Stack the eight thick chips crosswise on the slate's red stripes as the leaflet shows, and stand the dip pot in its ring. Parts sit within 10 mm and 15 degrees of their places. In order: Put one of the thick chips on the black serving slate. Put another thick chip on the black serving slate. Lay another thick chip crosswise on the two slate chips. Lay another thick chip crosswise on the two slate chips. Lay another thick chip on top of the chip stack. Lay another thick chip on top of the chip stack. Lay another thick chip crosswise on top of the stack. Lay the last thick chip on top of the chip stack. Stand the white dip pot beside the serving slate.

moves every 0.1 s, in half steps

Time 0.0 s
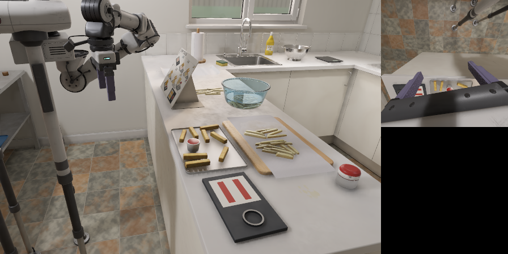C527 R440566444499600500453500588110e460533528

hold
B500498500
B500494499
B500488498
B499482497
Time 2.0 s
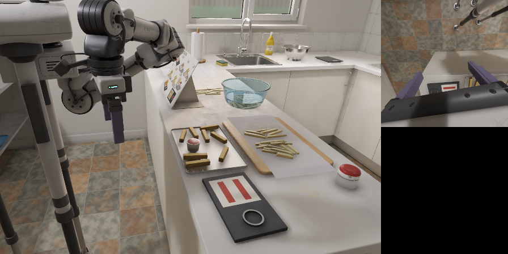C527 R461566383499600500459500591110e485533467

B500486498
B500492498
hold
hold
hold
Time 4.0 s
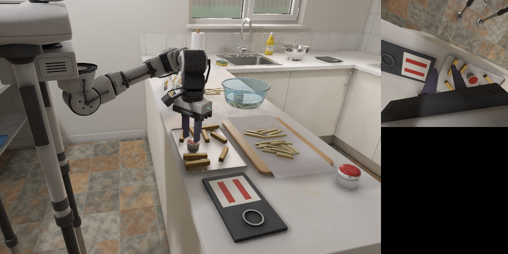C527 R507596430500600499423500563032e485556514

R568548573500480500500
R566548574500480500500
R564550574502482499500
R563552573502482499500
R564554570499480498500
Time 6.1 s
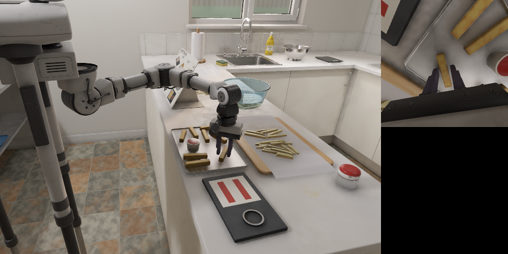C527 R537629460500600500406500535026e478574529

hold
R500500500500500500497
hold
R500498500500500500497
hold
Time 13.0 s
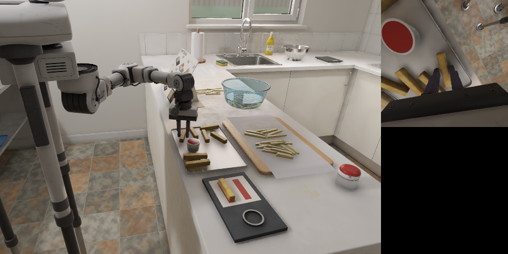C527 R499629494500600500401500514024e434581557

hold
R500500500500500500497
hold
R500500500500500500497
hold
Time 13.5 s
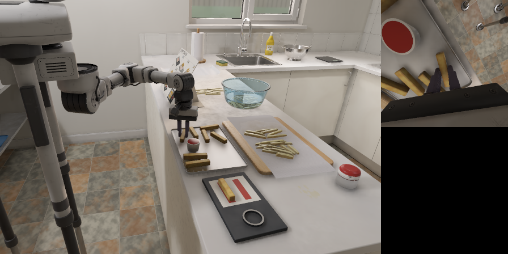C527 R499629494500600500401500514017e434581557

R499496498
R499480498
R501460491500498500500
R507440474500494500500
R510430453500492500500e539424484
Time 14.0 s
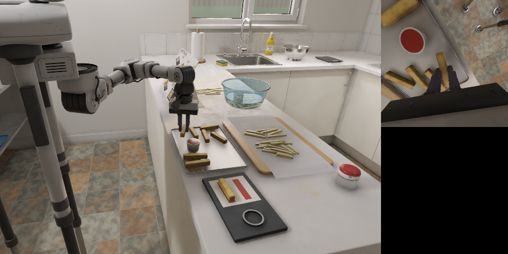C527 R499620490500600500401500512017e437577556

R517434430500490500500e556414473
R520446411500488500500
R525464401498488501500
R529474400498488501500
R533484398500488500500
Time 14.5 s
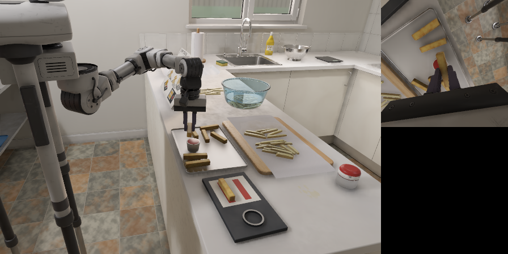C527 R504609469500600500400500502017e456561545

R538492396500488500500
R543498399500486500500
R549502403499486498500
R555506407499488498500
R560512409497488499500
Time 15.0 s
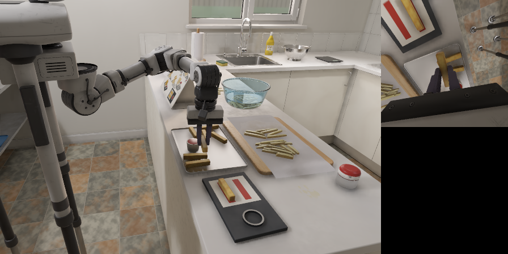C527 R518609441500600500401500490017e478556525

R566516414499488498500
R570518419499488498500
R572522424500488500500
R575526427500488500500
R573532432499488498500
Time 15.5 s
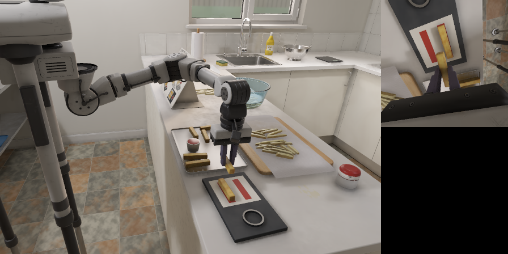C527 R536614420499600500402499478017e492558501

R568534441499488498500
R550534458499490498500
R533532475499492498500
R517520489
hold
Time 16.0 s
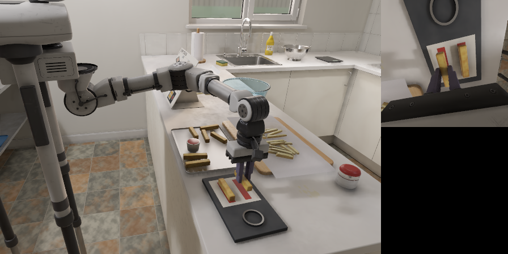C527 R545621411499600500404499471017e497563488

hold
hold
R498516501
R497530499
R499532498
R499522498500500500515
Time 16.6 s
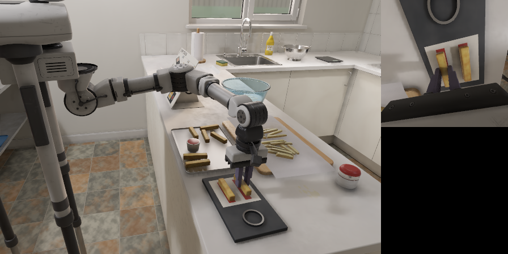C527 R545626411500600500404500472017e497565488

hold
hold
hold
hold
hold
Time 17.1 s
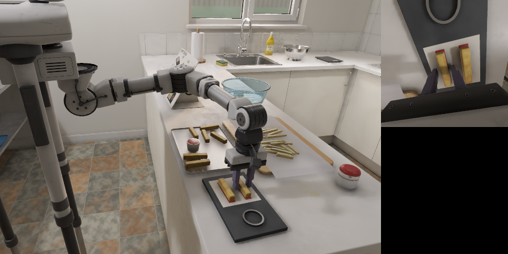C527 R545627411500600500404500472032e497566488

hold
hold
R500482506
R499460515500498500500
R496444540500494500500
R493442567500492500500
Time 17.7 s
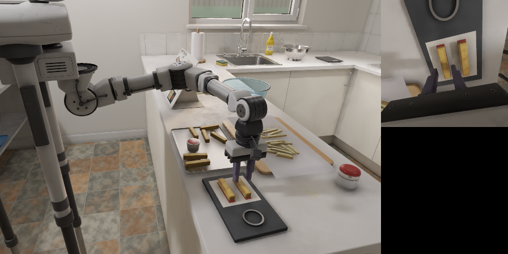C527 R545620415500600500405500470032e496562491

R489454591500488500500
R487466603500488500500
R485480610500488500500
R485488610500488500500
R484498613501486502500
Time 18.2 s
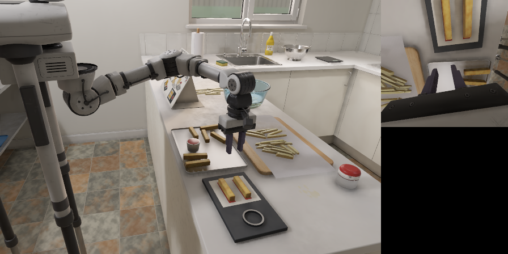C527 R541612441501600500408501460032e486557513

R486502612501486502500
R486506612501486502500
R486510612500488500500
R486516612500488500500e443516566
R485522610500486500500
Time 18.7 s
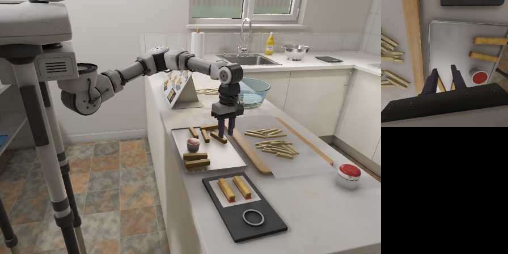C527 R538614471501600500414500449032e471558533

R487526603501486502500
R487530592503488501500
R491532567502490499500
R494530543500492500500
R497520520
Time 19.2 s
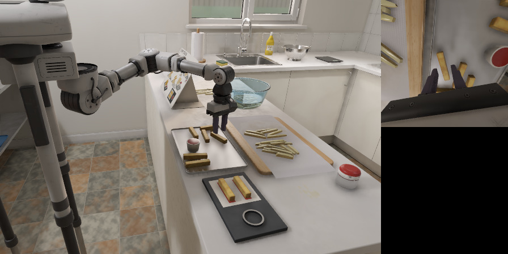C527 R535621491500600500419500441032e461563543

hold
R500500500
hold
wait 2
R502518499500500500497
R504534499
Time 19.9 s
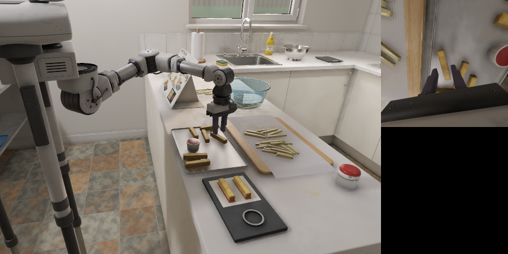C527 R535623492500600500420500440032e460564543

R501534497
R502522499
R500510500
R500504500500500500497
hold
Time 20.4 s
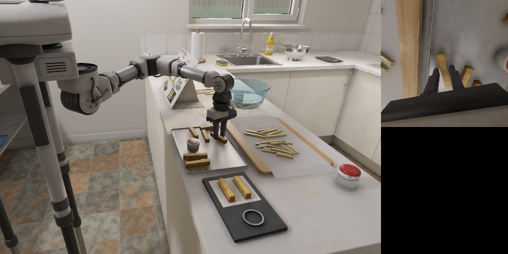C527 R536629492500600500420500440026e461566543

R500500500500500500497
hold
R500500500500500500497
hold
R500500500500500500497
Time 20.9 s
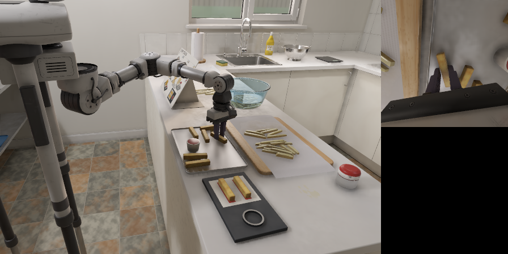C527 R536629492500600500420500440020e461566543

hold
R499498498500500500497
R503484490500498500500
R509468478500494500500
R519460454500484500500
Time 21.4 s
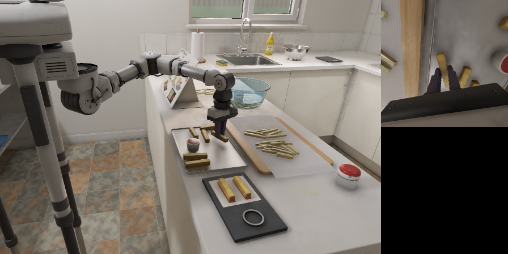C527 R536626490500600500421500439017e462565542

R530460431500474500500
R534464415500466500500
R535470406500462500500
R531476401500462500500
R529482400500462500500
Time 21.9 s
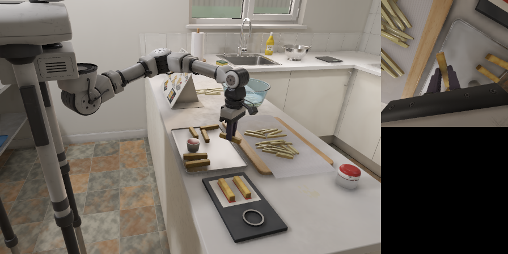C527 R544617468500600500442500418017e476559527

R524484397499460498500
R519486395499460498500
R510490394499462498500
R503492394500462500500
R496494393500460500500
